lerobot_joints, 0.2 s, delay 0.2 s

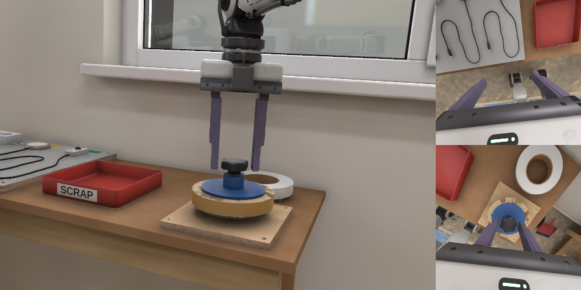R joints 97 59 -99 100 -87 86 -163, 466 -317 103, 0 0 -100, 41 -91 0, 57. L joints 93 51 -76 127 -79 101 -102, 341 185 181, 0 0 -100, 0 -100 0, 128. Torso joints 317. Base. Camera -161 -528 253, 92 36 -18, 37 -93 6
{"right_j1.pos": 97.1, "right_j2.pos": 59.0, "right_j3.pos": -99.3, "right_j4.pos": 100.2, "right_j5.pos": -87.1, "right_j6.pos": 86.3, "right_j7.pos": -163.2, "right_grip.pos": 45, "left_j1.pos": 92.8, "left_j2.pos": 50.6, "left_j3.pos": -76.4, "left_j4.pos": 127.4, "left_j5.pos": -78.9, "left_j6.pos": 101.4, "left_j7.pos": -101.9, "left_grip.pos": 100, "t1.pos": 317.0, "forward.pos": 0.0, "left.pos": 0.0, "turn_left.pos": 0.0}

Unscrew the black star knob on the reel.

{"right_j1.pos": 97.3, "right_j2.pos": 59.0, "right_j3.pos": -99.3, "right_j4.pos": 100.2, "right_j5.pos": -86.9, "right_j6.pos": 86.5, "right_j7.pos": -116.4, "right_grip.pos": 45, "left_j1.pos": 93.0, "left_j2.pos": 50.5, "left_j3.pos": -76.3, "left_j4.pos": 127.3, "left_j5.pos": -78.6, "left_j6.pos": 101.5, "left_j7.pos": -101.9, "left_grip.pos": 100, "t1.pos": 315.2, "forward.pos": 0.0, "left.pos": 0.0, "turn_left.pos": 0.0}
